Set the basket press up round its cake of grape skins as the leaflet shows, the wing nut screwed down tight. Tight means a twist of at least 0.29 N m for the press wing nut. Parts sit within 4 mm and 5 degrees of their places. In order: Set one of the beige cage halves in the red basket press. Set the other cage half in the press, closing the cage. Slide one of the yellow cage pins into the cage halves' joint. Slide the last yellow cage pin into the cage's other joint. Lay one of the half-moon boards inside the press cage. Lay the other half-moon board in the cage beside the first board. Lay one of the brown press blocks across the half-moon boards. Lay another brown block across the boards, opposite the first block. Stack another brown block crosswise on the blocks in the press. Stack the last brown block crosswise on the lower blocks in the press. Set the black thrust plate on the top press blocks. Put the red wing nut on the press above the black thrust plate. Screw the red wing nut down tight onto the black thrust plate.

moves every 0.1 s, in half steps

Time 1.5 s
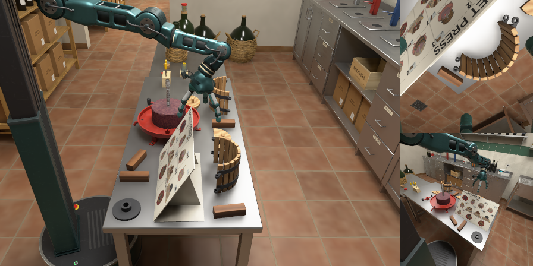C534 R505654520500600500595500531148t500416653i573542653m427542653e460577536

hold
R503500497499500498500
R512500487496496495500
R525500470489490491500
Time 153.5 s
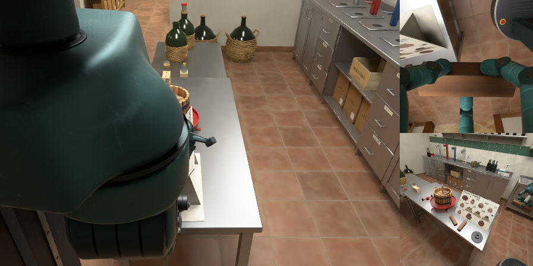C534 R486645424496600505431501428045t500470651i525514651m472516652e477631358

R498500501 B442502446
B439502444
B436503440
B433503436
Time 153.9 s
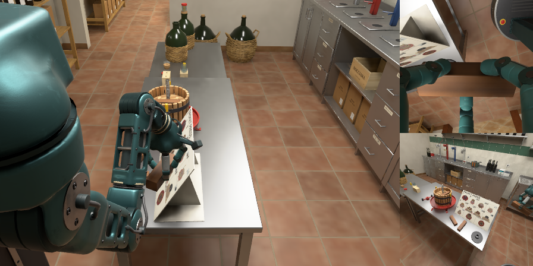C534 R479645424497600506419501441045t500470651i525514651m472516652e459631361

B431504435
B429504432
B427504430
B426504429
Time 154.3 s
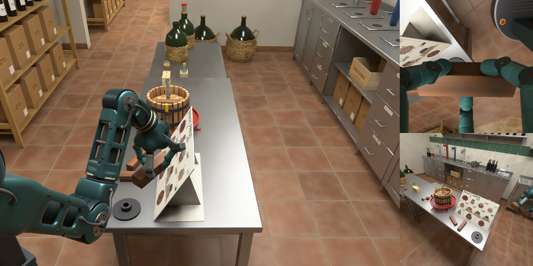C534 R472645425498600507410501456045t500470651i525514651m472516652e439631368

R501500502 B426505428
B426505427
B426505429
B426505430
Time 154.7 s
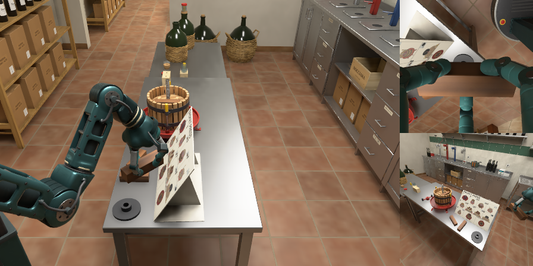C534 R463645428499600507402501479045t500470651i525514651m472516652e420631379

B427505430
B428505431
B430505433
B432505436
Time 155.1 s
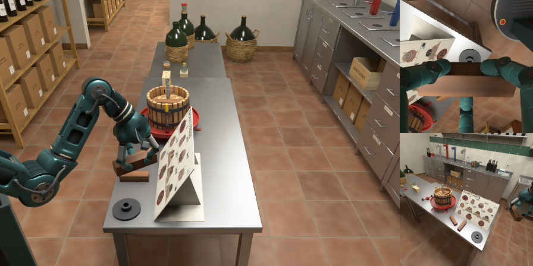C534 R458645432501600507400501498045t500470651i525514651m472516652e404631394

B434504439
B436504441
B440504443
B444504447
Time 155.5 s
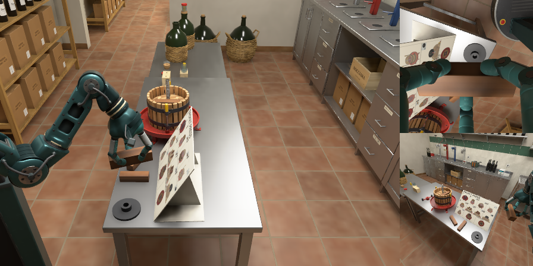C534 R452645438502600506402501519045t500470651i525514651m472516652e393631409

B447503452
R502500499 B451503457
B455502460
B460502466
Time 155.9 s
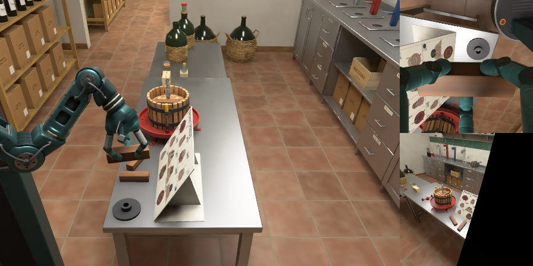C534 R450645443503600506406501533045t500470651i525514651m472516652e387631423

B464501470
B469501474
R500498497 B474501479
B480501484
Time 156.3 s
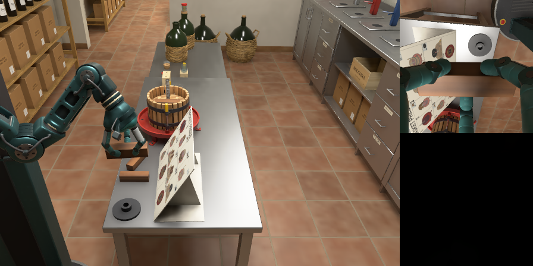C534 R448645446504600506409501542045t500470651i525514651m472516652e383631432

R500498500 B485501489
B490500492
R500500497 B495500496
hold
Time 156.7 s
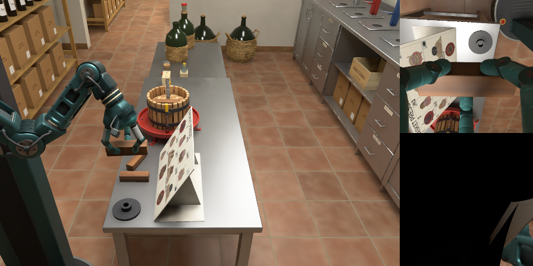C534 R448645449504600506410501544045t500470651i525514651m472516652e383631436

hold
hold
hold
hold
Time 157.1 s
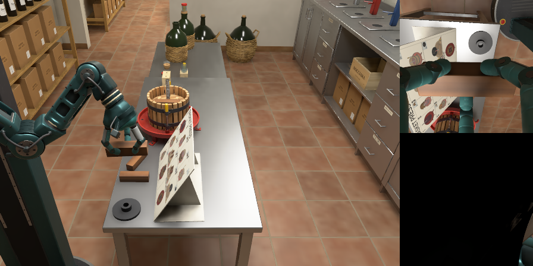C534 R448645448504600506410501544045t500470651i525514651m472516652e383631436

hold
hold
hold
B496500496
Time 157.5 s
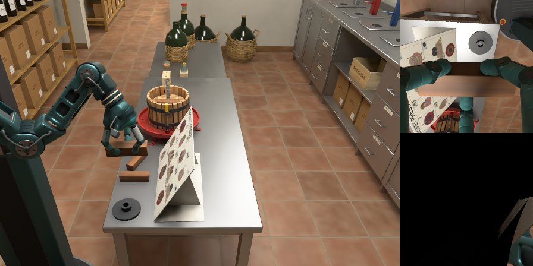C534 R448645448504600506410501544045t500470651i525514651m472516652e383631436

B487500488
B476500477
R498498507 B465501467
B455501458
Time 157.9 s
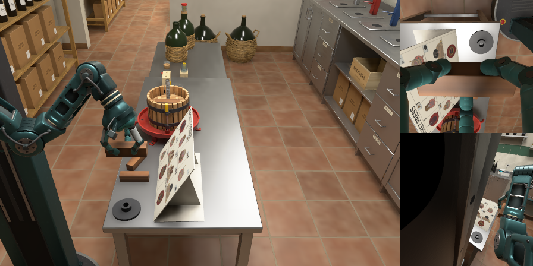C534 R447645448504600506414501551045t500470651i525514651m472516652e381631441

B446502449
B440503441
R500500500 B436503435
B435504434
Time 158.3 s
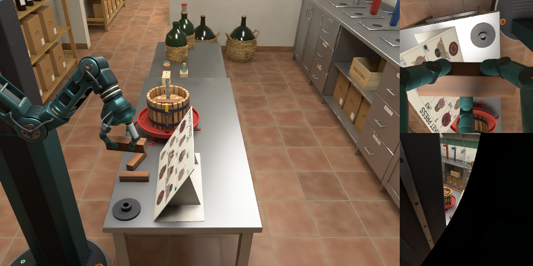C534 R445645454505600505424501565045t500470651i525514651m472516652e380631459

B435504432
R502500499 B437504435
B440503440
B447503446
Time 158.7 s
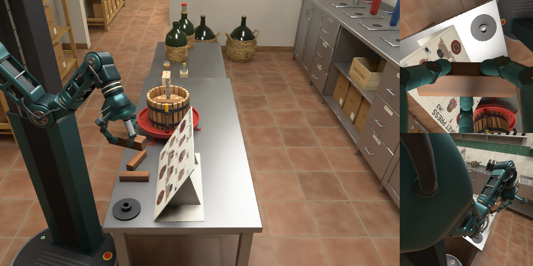C534 R445645460506600503438501578045t500470651i525514651m472516652e381631477

B455502453
R500500497 B465501464
B475501475
B487500486
